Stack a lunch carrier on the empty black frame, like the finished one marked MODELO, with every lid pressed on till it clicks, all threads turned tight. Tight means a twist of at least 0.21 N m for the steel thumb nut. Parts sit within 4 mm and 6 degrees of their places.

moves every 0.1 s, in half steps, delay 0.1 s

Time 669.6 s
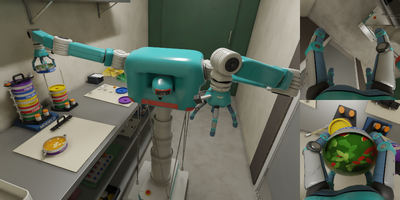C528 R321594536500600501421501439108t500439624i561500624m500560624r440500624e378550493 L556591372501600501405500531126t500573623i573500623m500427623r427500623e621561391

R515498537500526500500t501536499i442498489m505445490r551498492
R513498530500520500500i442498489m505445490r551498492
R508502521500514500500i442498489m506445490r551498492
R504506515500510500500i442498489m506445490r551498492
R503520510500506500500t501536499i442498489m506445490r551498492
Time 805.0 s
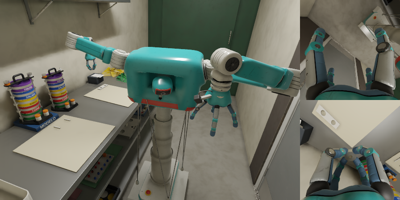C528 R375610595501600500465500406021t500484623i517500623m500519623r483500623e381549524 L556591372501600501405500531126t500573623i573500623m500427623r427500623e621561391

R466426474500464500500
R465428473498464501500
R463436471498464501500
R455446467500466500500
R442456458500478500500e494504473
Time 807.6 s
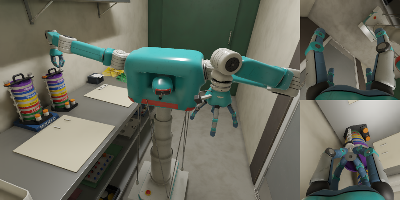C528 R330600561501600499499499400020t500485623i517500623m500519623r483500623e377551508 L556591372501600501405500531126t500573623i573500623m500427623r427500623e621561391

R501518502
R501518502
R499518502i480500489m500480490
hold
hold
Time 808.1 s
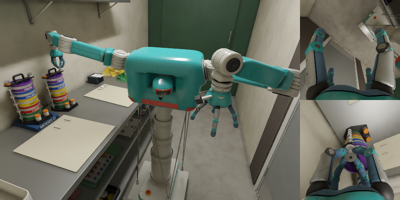C528 R330600561501600500500500400020t500485623i516500623m500519623r483500623e377551508 L557592372500600501405500531126t500573623i573500623m500427623r427500623e621561391

R499506502
R499494502
R496486501
R495478497
R493478491
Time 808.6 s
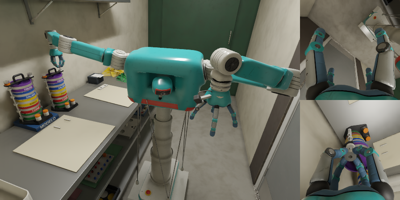C528 R329597561501600499499499400020t500484623i517500623m500518623r483500623e377551509 L556591372501600501405500531126t500573623i573500623m500427623r427500623e621561391

R489484491
R492490494
hold
R500498500
hold
R501500504
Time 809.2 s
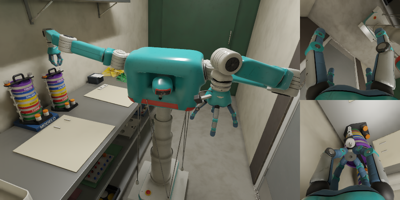C528 R328596560501600499499499400020t500484623i517500623m500518623r483500623e378550509 L556591372501600501405500531126t500573623i573500623m500427623r427500623e621561391

R509506510
R515516515
R511518509499500502500
R505516505
R502516501500500500500
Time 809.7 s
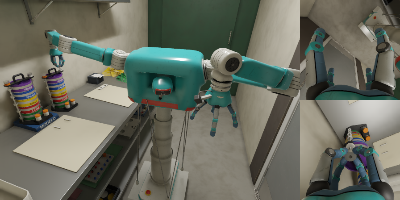C528 R330600562500600498499498400020t500484623i517500623m500518623r483500623e377551508 L556591372501600501405500531126t500573623i573500623m500427623r427500623e621561391

R502518501
R501518502
hold
hold
hold
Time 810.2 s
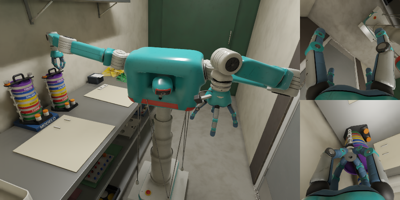C528 R330602562501600499499499400020t500484623i517500623m500518623r483500623e377552508 L556591372501600501405500531126t500573623i573500623m500427623r427500623e621561391

R499502498500516500500
R499500498500536500500
R499500498499564498500
R499502498499590498500
R499502498499602498500
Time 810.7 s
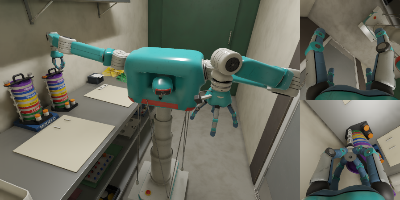C528 R330602562501600499465499406020t500484623i517500623m500518623r483500623e377553507 L556591372501600501405500531126t500573623i573500623m500427623r427500623e621561391

R499500498499606498500
R498500499498608499500
R498502501498606499500
R498502501499606498500e500502500
R498502501499606496500
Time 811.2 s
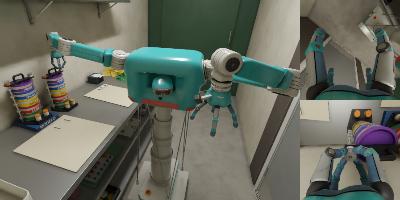C528 R330602562500600499401500487020t500484623i517500623m500518623r483500623e376554507 L556591372501600501405500531126t500573623i573500623m500427623r427500623e621561391

R498502501499606498500
R498502501499606498500
R499500502499606498500
R499502502499608498500
R499502502499608498500
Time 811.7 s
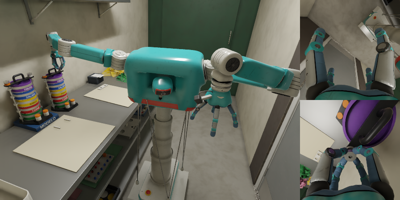C528 R330602561500600499427501568020t500484623i517500623m500518623r483500623e376556506 L556591372501600501405500531126t500573623i573500623m500427623r427500623e621561391

R499500502499606496500
R501502502499606496500
R501502504499608498500
R501500502499606498500e500500500
R501502502499606498500t500515492i479499489m501481491r519499491
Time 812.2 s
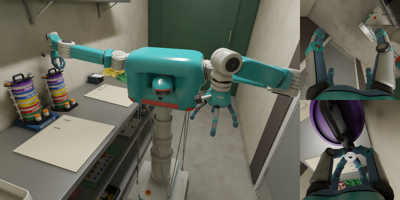C528 R330602561500600498517501599020t500484623i517500623m500518623r483500623e376557507 L556591372501600501405500531126t500573623i573500623m500427623r427500623e621561391

R501502504499608498500
R502500501499608496500
R502502501499606496500i479499489m501481491r519499490
R502502501499606498500i479499488m501481490r519499490
R502502501501608498500i479499489m501481491r519499490
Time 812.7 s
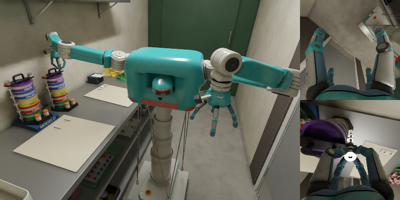C528 R330602561500600499595500531020t500484623i517500623m500518623r483500623e375559507 L556591372501600501405500531126t500573623i573500623m500427623r427500623e621561391

R502502501499606496500i479499488m501481491r519499490
R502502499499606496500i479499489m501481491r519499490
R502502499499602498500t500512494i484499492m501486493r515499493e498500499
R502502499499578498500t500504498i494500498m500495498r505500498
R502502499499550498500t500499500i501500500m500501500r499500500
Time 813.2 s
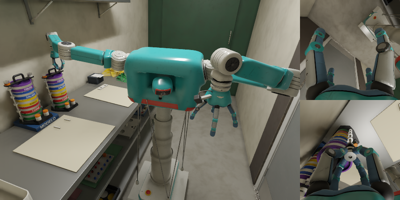C528 R330602562500600499584499445021t500484623i517500623m500518623r482500623e375559507 L556591372501600501405500531126t500573623i573500623m500427623r427500623e621561391

R502502499499526498500t500498500i502500500m500502500r498500500
Rt500497500i503500500m500503500r497500500
Rt500496500i504500500m500504500r496500500
Rt500493499i506500500m500505500r495500500
Rt500495499i504500500m500503500
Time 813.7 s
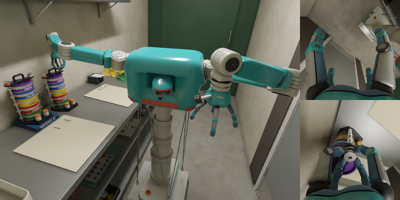C528 R330603561501600499577499436031t500478624i522500623m500523623r478500623e375560507 L556591372501600501405500531126t500573623i573500623m500427623r427500623e621561391

Rr498500500
R500496500500498500500
R500494500500484500500t500501500
R501490502500466500500
R501492502499436502500
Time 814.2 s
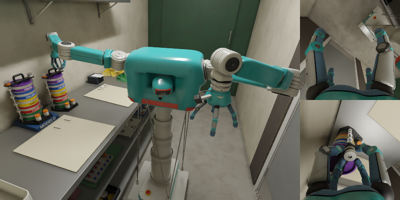C528 R330602561501600499584498446035t500476623i524500623m500524623r476500623e375560507 L556591372501600501405500531126t500573623i573500623m500427623r427500623e621561391

R501496502499410502500
R500498500501398502500
R500498500501394502500
R501498502499396502500e504492499
R501498502499396502500
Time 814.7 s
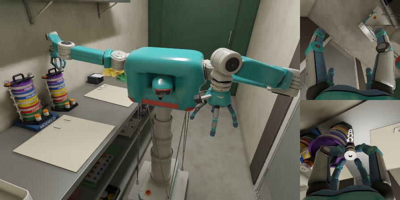C528 R330602561501600499594500534034t500476623i524500623m500524623r476500623e375559507 L556591372501600501405500531126t500573623i573500623m500427623r427500623e621561391

R501498502499394502500
R502498501501394502500
R501498502501394502500
R500498500499396502500
R501498502499396502500e504490499
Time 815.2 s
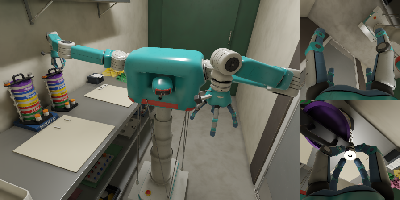C528 R330602561501600499532501595034t500476623i524500623m500524623r476500623e376558507 L556591372501600501405500531126t500573623i573500623m500427623r427500623e621561391

R501498502499396502500
R501498502501396502500
R501498502501396502500
R500498500499394502500
R501498502499394502500
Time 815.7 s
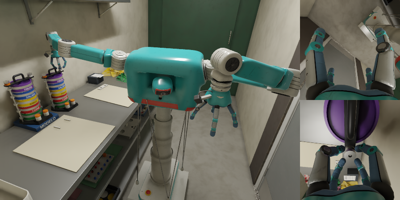C528 R330602561501600499439502579034t500476623i524500623m500524623r476500623e376556507 L556591372501600501405500531126t500573623i573500623m500427623r427500623e621561391

R501498502501396502500
R501498502501396502500
R500498500501394502500e501488502
R501498502499394502500
R501498502499396502500
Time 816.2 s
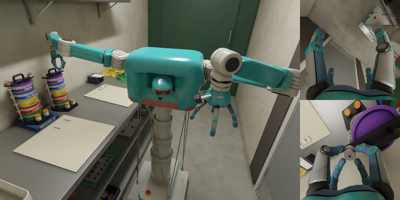C528 R330602562501600498402500483034t500476623i524500623m500524623r476500623e377554507 L556591372501600501405500531126t500573623i573500623m500427623r427500623e621561391

R500498500501396502500
R500498500501394502500
R500498500501394502500
R501498502499396502500
R500498500499396502500
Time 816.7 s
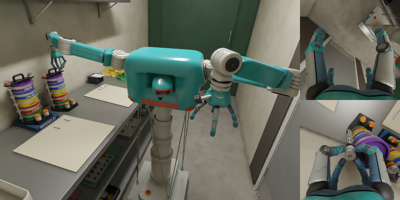C528 R330602562501600499451499413034t500476623i524500623m500524623r476500623e377553507 L556591372501600501405500531126t500573623i573500623m500427623r427500623e621561391

R500498500501394502500
R500498500501400502500t500503500i495500500m500496500r504500500e504490499
R500498500501424502500t500511500i489500500m500489500r511500500
R501498502501450502500t500503499i494500498m500495498r506500498
R501498502500476500500t500502500i497500500m500498500r503500500
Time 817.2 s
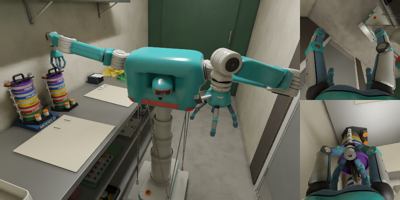C528 R330602561501600499532499405024t500481623i519500624m500519623r481500624e377551507 L556591372501600501405500531126t500573623i573500623m500427623r427500623e621561391

Rt500502499i495500498m500497499r504500498
Rt500509497i487500495m500489496r512500495
Rt500511495i483500492m500485493r516500493
R501498502500502500500
R501498502500516500500i484500492m500486493
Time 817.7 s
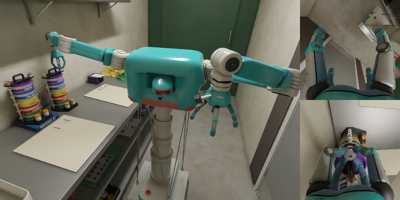C528 R330602561501600499538498407021t500483622i518500623m500517622r483500623e377551507 L556591372501600501405500531126t500573623i573500623m500427623r427500623e621561391

R501498502500534500500t500510496
R501498502500564500500
R501498502499590498500
R501498502499602498500
R501498502499606498500
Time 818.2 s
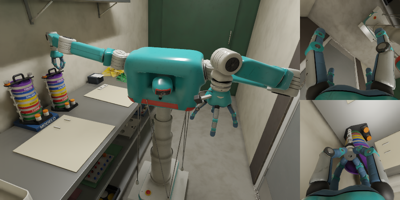C528 R330602562501600499474499403021t500483623i518500623m500517622r483500623e377553507 L556591372501600501405500531126t500573623i573500623m500427623r427500623e621561391

R500498500499604498500
R500498500499604498500
R501498502499604498500
R501498502499606498500
R500498500499606498500e499500502
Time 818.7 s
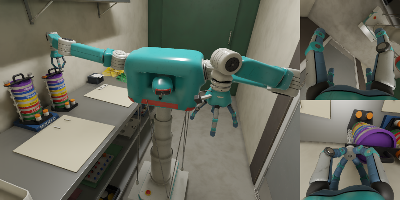C528 R330602562500600499405500468021t500483623i518500623m500517622r483500623e376555507 L556591372501600501405500531126t500573623i573500623m500427623r427500623e621561391

R500498500499606498500
R501498502499604498500i485500493m500487494r514500493
R500498500499604498500
R500498500499604498500
R500498500499606498500
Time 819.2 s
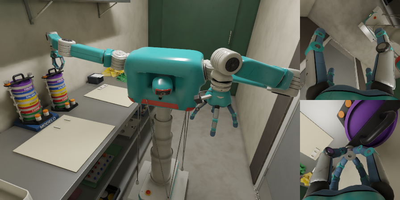C528 R330602562501600499421501561021t500483623i518500623m500517622r483500623e376556507 L556591372501600501405500531126t500573623i573500623m500427623r427500623e621561391

R500498500499606498500
R500498500499606498500
R500498500499606498500
R500498500499604498500
R500498500499606498500
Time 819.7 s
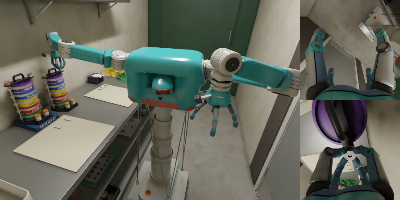C528 R330602561501600498507501600021t500483623i518500623m500517622r483500623e376558507 L556591372501600501405500531126t500573623i573500623m500427623r427500623e621561391

R500498500499606498500e500498500
R500498500499604498500
R500498500499604498500t500511495i484500493m500486494r515500493
R500498500501606498500t500510495i485500493m500487494r514500493
R500498500501606498500
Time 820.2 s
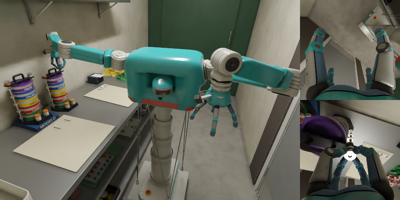C528 R330602561500600499592500540021t500483623i518500623m500517623r483500623e375558506 L556591372501600501405500531126t500573623i573500623m500427623r427500623e621561391

R500498500499606498500
R501498502499606498500
R501498502499604498500
R500498500499600498500t500508496i488500495m500490496r510500495
R501498502499578498500t500503499i496500499m500497499r504500499
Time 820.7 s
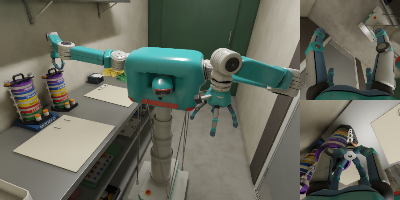C528 R330602561500600499590499456021t500483623i518500623m500517623r483500623e375560507 L556591372501600501405500531126t500573623i573500623m500427623r427500623e621561391

R501498502499550498500t500499500i501500500m500501500r499500500
R500498500500524500500t500498500i502500500m500502500r498500500
Rt500497500i503500500m500503500r497500500
Rt500496500i504500500m500504500r496500500
Rt500495500i505500499m500505500r495500500
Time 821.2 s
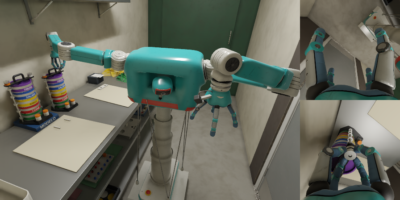C528 R330602561500600498577499436028t500479623i521500624m500520623r480500623e375560507 L556591372501600501405500531126t500573623i573500623m500427623r427500623e621561391

Rt500497500i504500499
Ri502500500
R501496502500494500500
R501496502500478500500r499500500
R501496502500454500500e502492501
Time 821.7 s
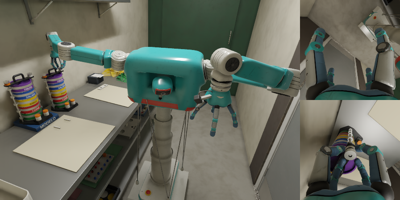C528 R330602561500600499581499442034t500476623i524500623m500524623r476500623e375560507 L556591372501600501405500531126t500573623i573500623m500427623r427500623e621561391

R501496502500424500500
R501496502499404502500
R500498500499396502500
R500498500501394502500
R502498499501396502500
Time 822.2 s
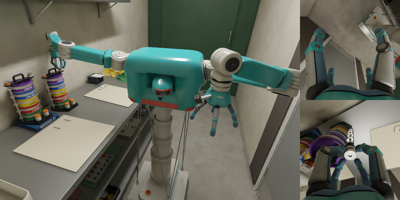C528 R330602561501600499594499533034t500476623i524500624m500524623r476500623e375559507 L556591372501600501405500531126t500573623i573500623m500427623r427500623e621561391

R502498501499396502500
R501498502499394502500e502492499
R501498502499394502500
R501498502499396502500
R501498502501396502500
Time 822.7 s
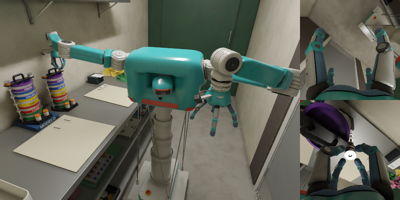C528 R330602561501600498525501597034t500476623i524500624m500524623r476500623e376558507 L556591372501600501405500531126t500573623i573500623m500427623r427500623e621561391

R501498502501396502500
R501498502499394502500
R501498502499394502500e502490501
R501498502499394502500
R501498502501396502500
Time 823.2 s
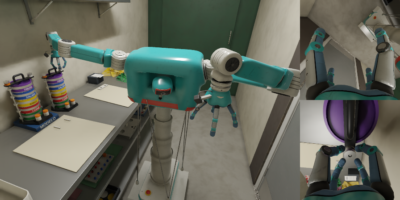C528 R330602561501600498440502580034t500476623i524500624m500524623r476500623e376556507 L556591372501600501405500531126t500573623i573500623m500427623r427500623e621561391

R498498501501396502500
R500498500499396502500
R501498502499394502500
R501496502501394502500
R500498500501396502500e502486501
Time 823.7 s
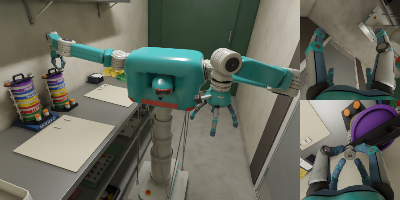C528 R330602562501600499401501485034t500476623i524500623m500524623r476500623e376555507 L556591372501600501405500531126t500573623i573500623m500427623r427500623e621561391

R500498500499396502500
R501498502499394502500
R501498502501396502500
R500498500501396502500
R500498500499396502500
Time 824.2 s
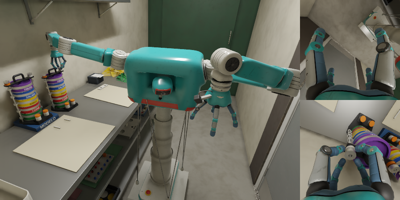C528 R330602562501600499449499414034t500476623i524500623m500524623r476500623e377553507 L556591372501600501405500531126t500573623i573500623m500427623r427500623e621561391

R500498500499394502500
R501498502501394504500
R500498500501408504500t500508500i492500500m500493500r507500500
R502500499501436502500t500506500i494500499m500494500r506500500
R500500500500462500500t500506497i491500496m500492497r508500497
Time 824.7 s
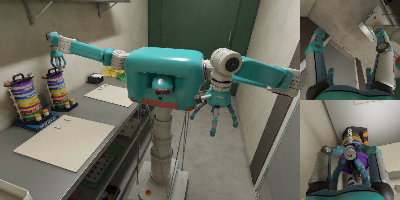C528 R330602561500600499534499406025t500481624i519500623m500520623r480500623e377551507 L556591372501600501405500531126t500573623i573500623m500427623r427500623e621561391

R500500500500484500500t500501500i494500500m500496500r505500500
R500498500500496500500t500504499i496500499m500497499r504500499
Rt500509497i489500496m500490496r510500496
Rt500514494i482500491m500484492r517500491
R500500500500506500500t500511495i486500493m500487494r514500493
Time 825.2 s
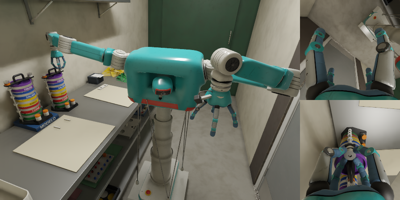C528 R330602561501600499538499408022t500482623i518500623m500518622r482500623e377551507 L556591372501600501405500531126t500573623i573500623m500427623r427500623e621561391

R500498500500522500500i486500493r513500494
R500498500499546498500r512500494
R500498500499576498500
R500498500499596498500
R500498500499604498500
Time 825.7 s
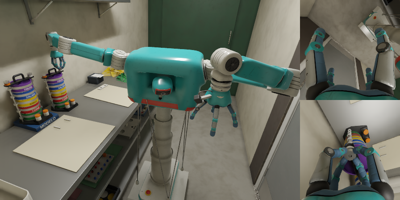C528 R330602561501600499476499403022t500482623i518500623m500518622r482500622e377553507 L556591372501600501405500531126t500573623i573500623m500427623r427500623e621561391

R501498502499606498500
R501498502499606498500
R501498502499604498500
R501498502499604498500e500502500
R501498502499606498500
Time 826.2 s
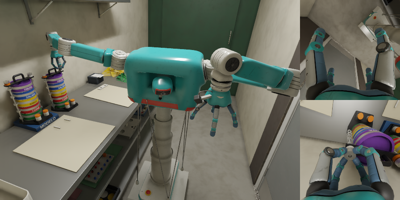C528 R330602561501600498406500466022t500483623i518500623m500518622r483500622e376554507 L556591372501600501405500531126t500573623i573500623m500427623r427500623e621561391

R501498502499606498500
R501498502501606498500
R501498502501604498500
R501498502499604498500
R501498502499606498500
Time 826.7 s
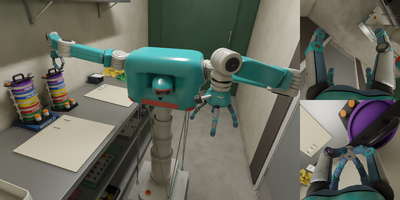C528 R330602561501600499414501551022t500483623i518500623m500518622r483500622e376556507 L556591372501600501405500531126t500573623i573500623m500427623r427500623e621561391

R501498502499606498500
R501498502499606498500e502498499
R501498502499604498500
R501498502499606498500
R500498500499606498500
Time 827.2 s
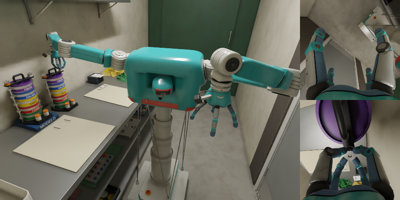C528 R330602561500600498506502600022t500482623i518500623m500518622r482500622e376557507 L556591372501600501405500531126t500573623i573500623m500427623r427500623e621561391

R500498500499604498500
R500498500499604498500
R500498500499606498500
R500498500501606498500
R500500500501604496500
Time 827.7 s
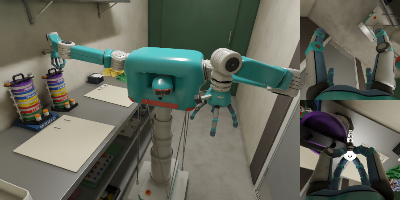C528 R330602561501600499586500551022t500483623i518500623m500518622r482500622e375559506 L556591372501600501405500531126t500573623i573500623m500427623r427500623e621561391

R500498500499606498500
R500498500499606498500i485499492m501487494r513499494
R500500500499604498500i486499493m501488495r512499495
R500498500499604498500i486499493m501488495r512499495e500500500
R500498500499594498500t500505498i492500497m500493498r507500498
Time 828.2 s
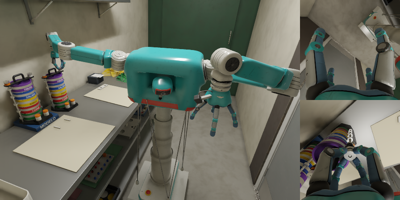C528 R330602561501600498594499465022t500483623i518500623m500518622r482500623e375560507 L556591372501600501405500531126t500573623i573500623m500427623r427500623e621561391

R500498500499566498500t500501500i499500500m500499500r501500500
R500498500500538500500t500499500i501500500m500501500r499500500
R500500500500516500500t500497500i502500500m500503500r498500500
Rt500496499i503500499m500504499r496500499
Ri504500500
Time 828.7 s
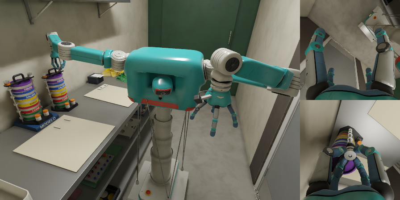C528 R330602561500600498577499436027t500479623i520500623m500520623r480500623e375560507 L556591372501600501405500531126t500573623i573500623m500427623r427500623e621561391

Rt500497500i503500500
Rr498500500
R501496502500494500500m500501501r498500501
R501494502500480500500t500499500i501500500m500501501
R501492502500454500500m500501501
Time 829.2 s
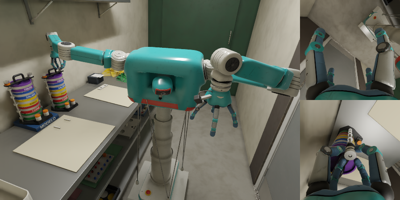C528 R330602561501600498584498445033t500476623i523500623m500523623r477500623e375560507 L556591372501600501405500531126t500573623i573500623m500427623r427500623e621561391

R501494502501424502500r499500500
R502498501499404502500m500501500
R502498499499396502500e503488497
R500498500499394502500
R501498502501394502500
